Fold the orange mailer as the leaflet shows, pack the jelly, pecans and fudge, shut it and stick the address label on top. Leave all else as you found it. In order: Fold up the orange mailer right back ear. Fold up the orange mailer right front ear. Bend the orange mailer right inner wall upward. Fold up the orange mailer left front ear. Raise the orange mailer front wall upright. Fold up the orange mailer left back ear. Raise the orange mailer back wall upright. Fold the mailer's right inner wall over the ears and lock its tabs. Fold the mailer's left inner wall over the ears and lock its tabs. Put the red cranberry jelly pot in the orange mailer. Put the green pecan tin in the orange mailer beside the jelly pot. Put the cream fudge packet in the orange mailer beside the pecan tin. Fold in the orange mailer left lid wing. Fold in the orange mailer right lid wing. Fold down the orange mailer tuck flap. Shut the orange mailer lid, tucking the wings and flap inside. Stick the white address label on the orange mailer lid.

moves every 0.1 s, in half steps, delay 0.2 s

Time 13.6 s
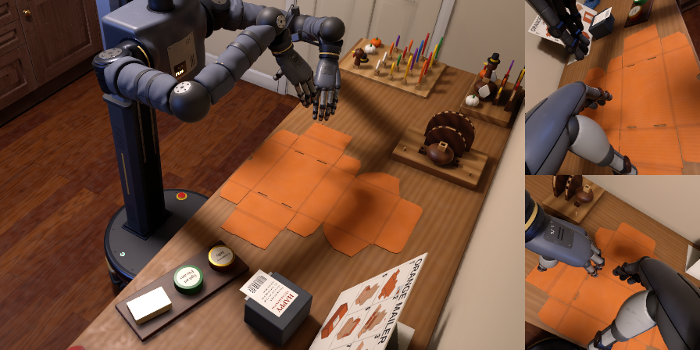C543 R530710568489593534585527454096t515488623i521606624m504606625r487607622l472604602e466680501 L551733582500600500509500600096t515512623i521394624m504394625r487393622l472396602e543720675

R471498561560512528500e496544485
R468486561565514531500e494546487
R469474557569516536500e491548486
R472460550572518542500e487548485
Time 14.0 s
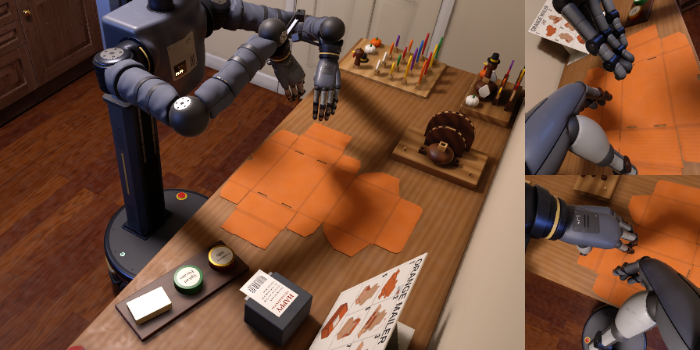C543 R523710583478566571573560467096t515488623i521606624m504606625r487607622l472604602e466688499 L551733582500600500509500600096t515512623i521394624m504394625r487393622l472396602e543720675

R475446542575520549500e487550485
R482434528578522555500e483558486
R492424512578522562500e483560489
R502420493579522567500e477560488
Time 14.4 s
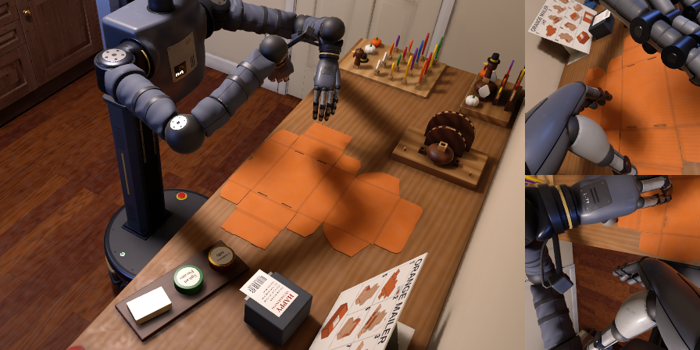C543 R517697595478510597544590501096t515488623i521606624m504606625r487607622l472604602e463698495 L551733582500600500509500600096t515512623i521394624m504394625r487393622l472396602e543720675

R514420473580520574500e475558489
R525424453582518580500e472560492
R538422437582516580500e471560493
R546416427583514577500e477550498
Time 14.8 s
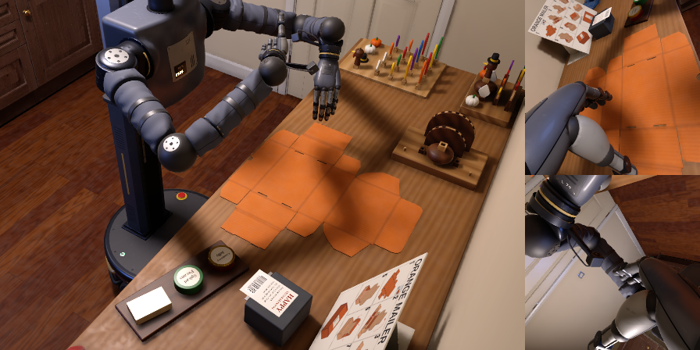C543 R520677591507447585498585553096t515488623i521606624m504606625r487607622l472604602e458711493 L551733582500600500509500600096t515512623i521394624m504394625r487393622l472396602e543720675

R554420418584512575500e483540501
R562440409584508578500e487534503
R565466401584504581500e485536504
R564494399582500582500e484540506
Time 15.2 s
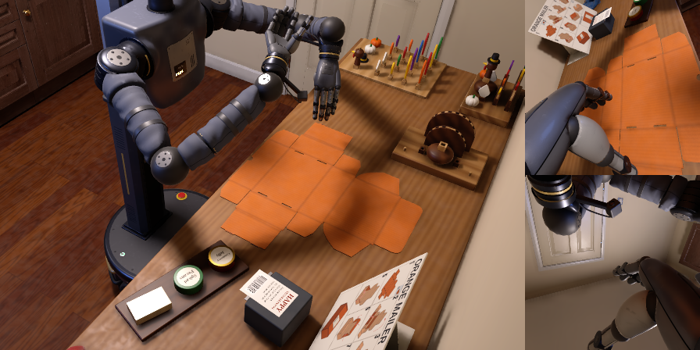C543 R533659572555426538470525592096t515488623i521606624m504606625r487607622l472604602e454721492 L551733582500600500509500600096t515512623i521394624m504394625r487393622l472396602e543720675

R559520406581494584500e484536506
R554544418579490582500e484534506
R546564430577486582500
R534580448574482582500
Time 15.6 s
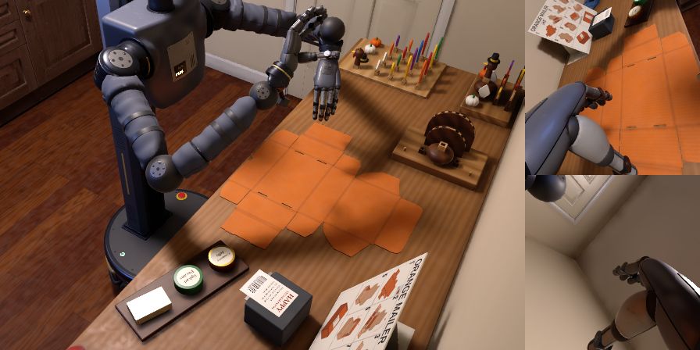C543 R548661550593463503477449583096t515488623i521606624m504606625r487607622l472604602e450728492 L551733582500600500509500600096t515512623i521394624m504394625r487393622l472396602e543720675

R519586466571480581500
R506590485564478577500e485528507
R497588500550482573500e491524508
R492590496520490567500e489504496
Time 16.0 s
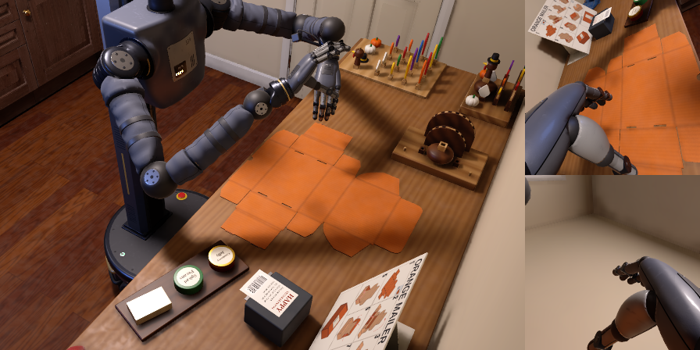C543 R555681540597522514515410540096t515488623i521606624m504606625r487607622l472604602e446735493 L551733582500600500509500600096t515512623i521394624m504394625r487393622l472396602e543720675

R483592480490496560500e480480480
R472590466478498555500e474466469
R459586461477496553500e470464468
R451576460477496551500e474466472
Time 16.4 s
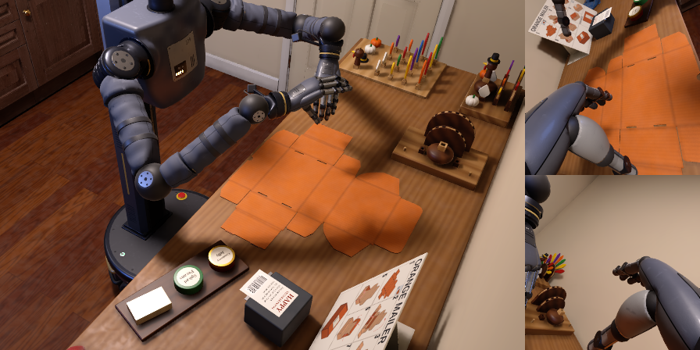C543 R551703538574563523555424533096t515488623i521606624m504606625r487607622l472604602e442736492 L551733582500600500509500600096t515512623i521394624m504394625r487393622l472396602e543720675

R445566463480496548500
R442558465482494544500
R440548466485492541500
R440538469487494537500
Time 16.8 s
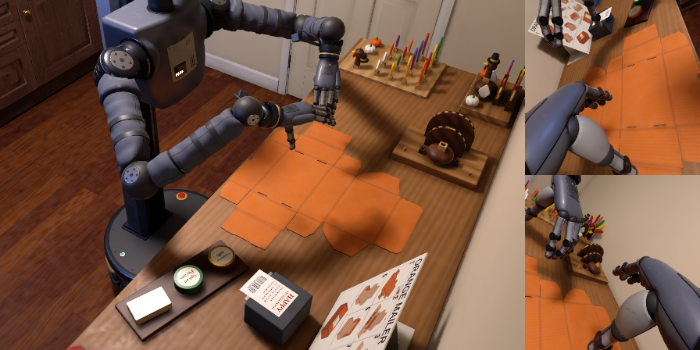C543 R539721529544589512577455545096t515488623i521606624m504606625r487607622l472604602e436729486 L551733582500600500509500600096t515512623i521394624m504394625r487393622l472396602e543720675

R443532472489494533500
R445524475490494529500
R451520479492494525500
R459514482494494521500
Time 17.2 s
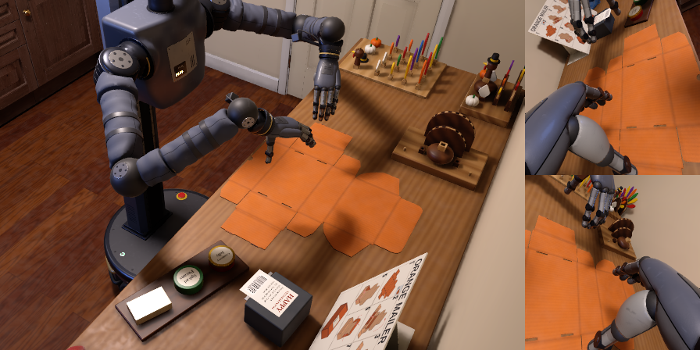C543 R525730522518598505583482553096t515488623i521606624m504606625r487607622l472604602e431723482 L551733582500600500509500600096t515512623i521394624m504394625r487393622l472396602e543720675

R466510484494496518500
R473508489496496514500
R482504494498498510500
R492502496
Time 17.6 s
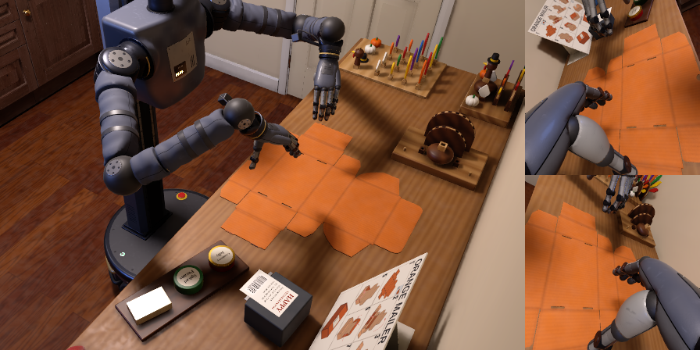C543 R514733518502600500582498557096t515488623i521606624m504606625r487607622l472604602e427720480 L551733582500600500509500600096t515512623i521394624m504394625r487393622l472396602e543720675

R496500498
hold
hold
hold
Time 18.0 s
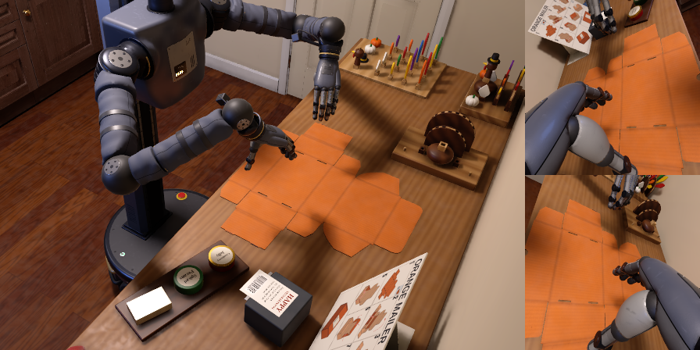C543 R513733517500600500582500557096t515488623i521606624m504606625r487607622l472604602e427720480 L551733582500600500509500600096t515512623i521394624m504394625r487393622l472396602e543720675

Rm500498500
Ri498500500m500481499r500489501l500498501
Ri496500500m500456485r500458494l502476507
Ri495500500m502445462r502436467l506446496
Rm502458456r503449447l507439468
Ri498500500m502482469r502476456l504462454
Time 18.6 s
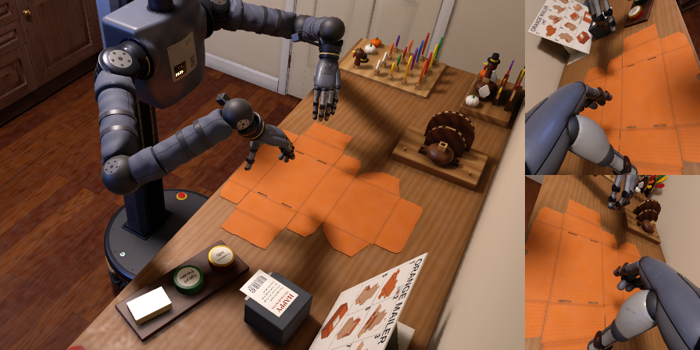C543 R513733517500600500582500557086t515488623i518605624m504573618r487578620l473590608e427720480 L551733582500600500509500600096t515512623i521394624m504394625r487393622l472396602e543720675

Rl502488463
Rm500499494l500500483
Rm500500495r500501495l501500494
Rr500501496 Lm500502500
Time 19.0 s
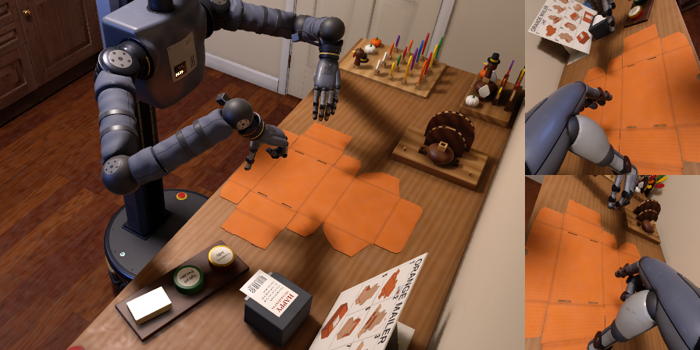C543 R513733517500600500582500557072t515488623i516605624m506544579r490539570l478539563e427720480 L551733582500600500509500600096t515512623i521394624m504394625r487393622l472396602e543720675

Li498500500m500519499r500511501l500502501
Li496500500m500544485r500542494l502524507
Li495500500m502555462r502564467l506554496
Lm502542456r503551448l507561468
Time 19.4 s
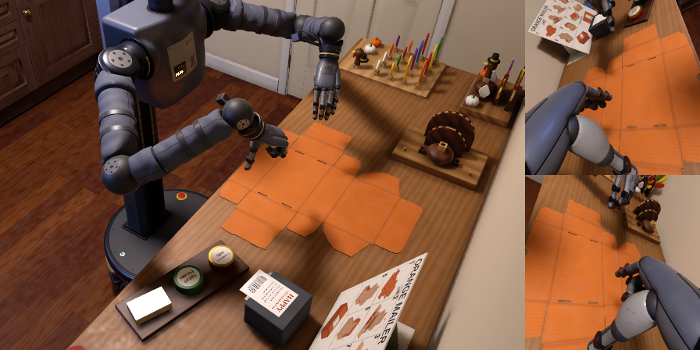C543 R513733517500600500582500557072t515488623i516606624m506544574r490540567l479539559e427720480 L551733582500600500509500600096t515512623i520394624m504406625r487400622l472398603e543720675

Li498500500m502518469r502524456l504538454
Lr501504479l502512463
Lm500501494l500500483
Rt500501500i500499500 Lt500499500i500501500m500500495r500499495l501500494
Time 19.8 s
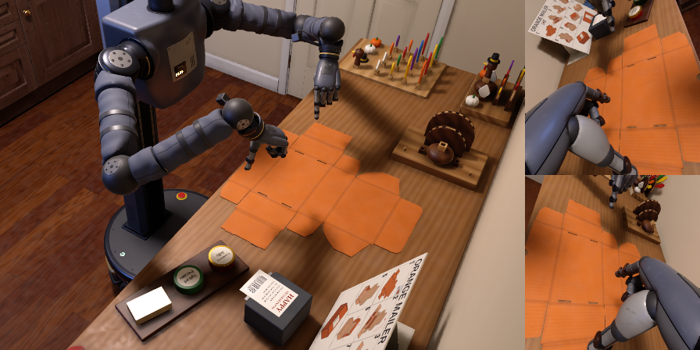C543 R513733517500600500582500557072t515488623i516606624m506544574r490540567l479539559e427720480 L551733582500600500509500600071t515512623i516396624m506456580r490460572l478462570e543720675

R503504497500496500500t500509502i500491502 L496504495500502500500t500491501i500509501
R509510492500494500500t500512501i500488501 L493512488t500487501i500512501
R514516486502492499500t500514499i500485496 L490522479500502500500t500486499i499515495
R519520482502490499500t500511495i500488492 L487528472t500488493i500514489
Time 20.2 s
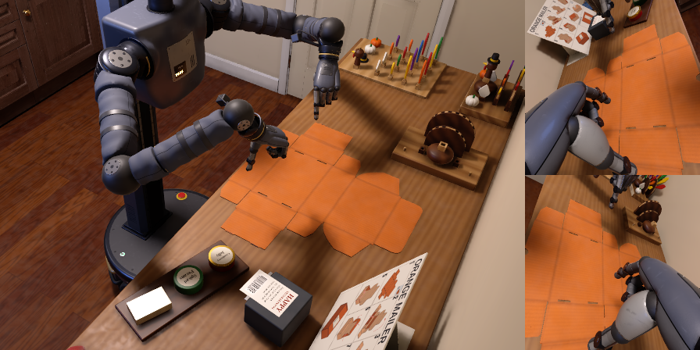C543 R514734517500600500581500558064t515493624i516600625m506544574r490540567l479539559e427720480 L550734581500600500510500600063t515507624i516401625m506456575r490460567l479461559e543721675

R520524478502490499500t500511489i501486483 L486532468500502500500t500487486i501514483
R520526478502492499500t501512484i501489486 L486534468t500489485i501510488
R522524479502492499500t501511487i501490491 L483534467500502500500t500494491i500503494
R522524479502490499500t501513492i501490498 L483532467500504500500t500496496i499499500
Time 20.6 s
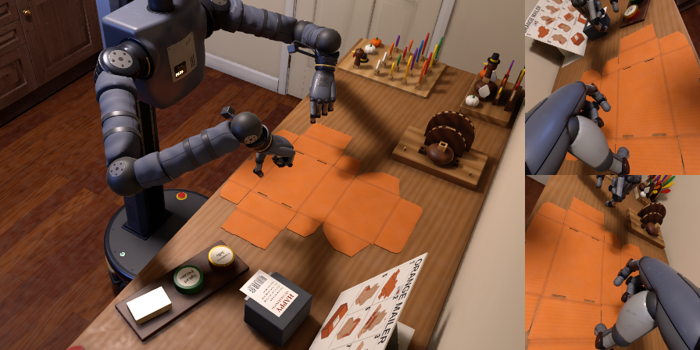C543 R518739512501600501577498564037t516509617i516580613m506544574r490540567l479539559e429722481 L548741575500600500511500599035t516489615i516421611m506456574r490460566l479461559e543724671

R522524479502490499500t500510497i500495500 L486532468t501494497i501504498m500500499r500500499l500499499
R522524479500492500500t500504499i500495500 L486534468499502498500t501498498i501502499m501500500l500499500
R522524479500492500500i500497500 L484534469499502498500t500496500i500504499m500500499
R523524478500492497500t500499500 L484534469500502500500t500501500i500499501m500500501l500500501
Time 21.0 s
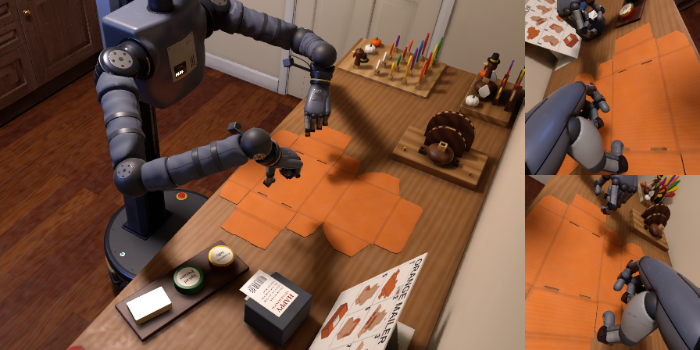C543 R523744508502600503572497569018t517523606i517570608m506544574r490540567l479539559e433724483 L544748568500600500513500599026t516482607i516424607m506456574r490460566l479461559e543727665

R522524476500492497500t500501500i500498500 L486534470500502500500
R520524478502490499500t500504500 L485536473500502500500t500501499i500499500
R520524480502490499500t500501500i500498500 L488540476500502500500
R519526482502492499500t501505499i501494498m500500498r500500498l500501499 L490542479500502500500
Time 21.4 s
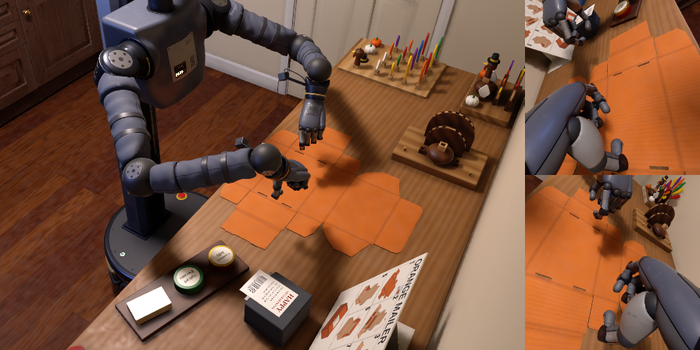C543 R528750503502600504568496574017t517524606i517567608m506544574r490540567l479539559e437725485 L541756561500600500515500599026t516482607i517425608m506456575r490460566l479461560e541731660

R519528482500492497500t500501499i500498499m501500500r500500499l500501500 L491544484499502498500
R517530483500492497500t501505498i501496498m500500498r500500498l500501499 L493544485499504498500
R516532484500492500500t500500501i499503501m500500501r500500501l500500501 L495546488
R514532486500490500500 L496548493500502500500
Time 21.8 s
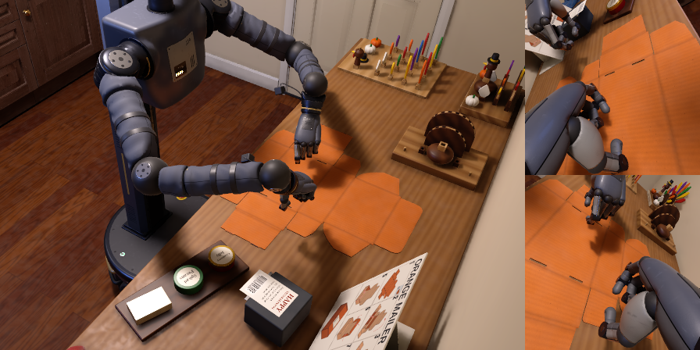C543 R532756499503600505562494578011t517527606i518564607m506544573r490540565l479539559e442726488 L539765556500600500516500599026t516482606i516425608m506456575r490460566l479461560e540736656

R512534490502490499500r500500501 L497540497
R511536491502492499500 L499530498
R506538492500492497500 L499522498
R505538493500492497500 L500520500
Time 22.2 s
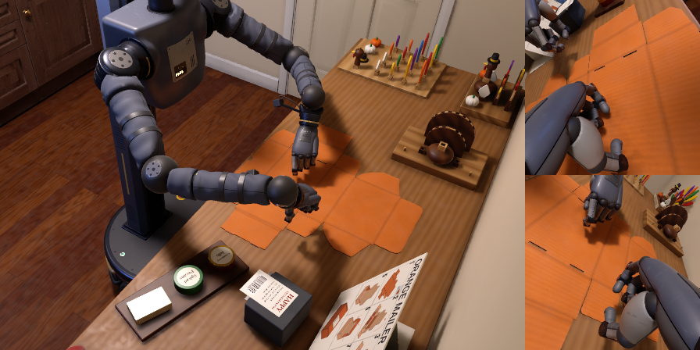C543 R535764496503600507556493582012t517528607i517566608m506544574r490540566l478539560e448727491 L539775555500600500518500598026t516482606i516425608m506456575r490460566l479461560e537740655

R505538496502492499500 L500518500
R503538497500494500500 L500516500
R500532500500496500500 L500518503
R500524500 L500522503
